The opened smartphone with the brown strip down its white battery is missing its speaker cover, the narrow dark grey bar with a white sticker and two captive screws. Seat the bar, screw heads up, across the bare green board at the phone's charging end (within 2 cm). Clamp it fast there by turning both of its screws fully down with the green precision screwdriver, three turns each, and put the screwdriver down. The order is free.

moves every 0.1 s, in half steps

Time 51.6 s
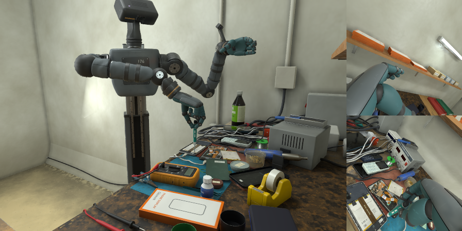C513 R521555453513599499597487481001t514538623i524555625m506553624r490543556l478542551e425501449 L564483480461524411413523544096t515512623i521394624m504394625r487393622l472396602e549536564

R500506497500562500500
R503506498500564500500
R504504499500564497500e535536513
R502504499500564500500e544558522
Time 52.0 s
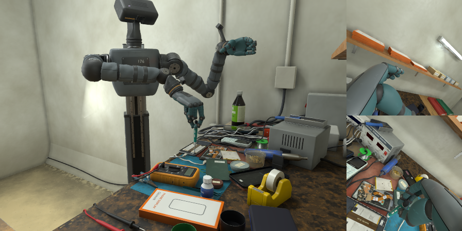C513 R522555453512599493578486439001t515538623i524555625m506553624r490543556l478542551e430505451 L564483480461524411413523544096t515512623i521394624m504394625r487393622l472396602e549536564

R500506497500566500500
R500506497500566500500
R502504499500564500500
R502504499500562500500
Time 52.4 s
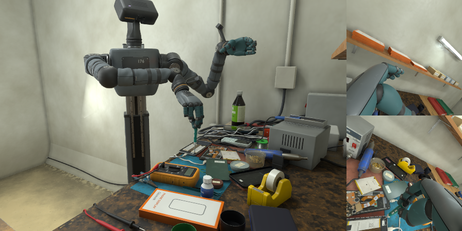C513 R522555453507599489541487410001t515538623i524555625m506553624r490543556l478542551e442511457 L564483480461524411413523544096t515512623i521394624m504394625r487393622l472396602e549536564

R502504499500544500500t501513496m500495498
hold
hold
hold
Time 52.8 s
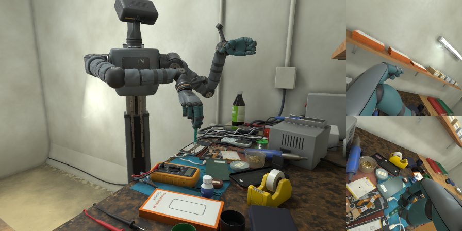C513 R522555453505599488529487405002t514538624i524555625m506554624r490543556l478542551e448512460 L564483480461524411413523544096t515512623i521394624m504394625r487393622l472396602e549535564

R499496498
R499490498500494500500
R498490497500460500500t501511496i498493497
R492496493500424500500t501509497i499494498m500496498
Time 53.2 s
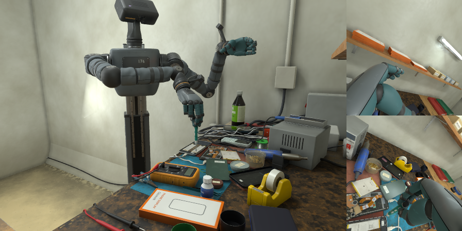C513 R522553453507599489548487413002t514538624i524555625m506554625r490543556l478542551e444511458 L564483481461524411413523544096t515512623i521394624m504394625r487393622l472396602e549536564

R490500493502410499500e413488455
R494502495502408499500t501511496i498493498m499495498
R499502498500412500500t501513495i498492497m499494497
R502502499500418500500e462478486
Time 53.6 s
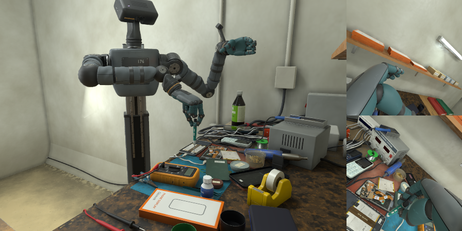C513 R521553453512599496591487461001t514538624i524555626m506554625r490543556l478542551e427509450 L564483480461524411413523544096t515512623i521394624m504394625r487393622l472396602e549536564

R499502496502426499500t501514495i498491497m500493497
R500500493502434499500t502514495
R500502493500438500500
R501502494500436500500
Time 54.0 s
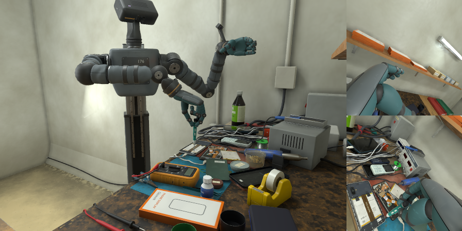C513 R521553453512599502599488509001t514538624i525555626m506553625r490543556l478542551e425507449 L564483480461524411413523544096t515512623i521394624m504394625r487393622l472396602e549536564

R501502494500434500500
R499502496500434500500e542510516
R500504497502440499500e548490516
R502504496500448497500
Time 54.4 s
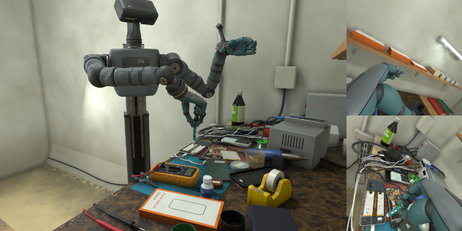C513 R521553453510599509584487552001t514538624i525555626m506553625r490543556l478542551e435510453 L564483480461524411413523544096t515512623i521394624m504394625r487393622l472396602e549536564

R501504492499454498500
R501504492498458501500t502512496i498493497m500494497
R502504493498468501500t502509497i498494498m500496498
Rt502510497
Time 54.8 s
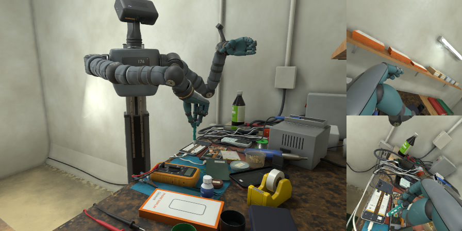C513 R521553453508599511567487573002t515538624i525555626m507553625r490543556l478542551e449508460 L564483480461524411413523544096t515512623i521394624m504394625r487393622l472396602e549536564

hold
R500504490500500500500t501510497
hold
R504502495
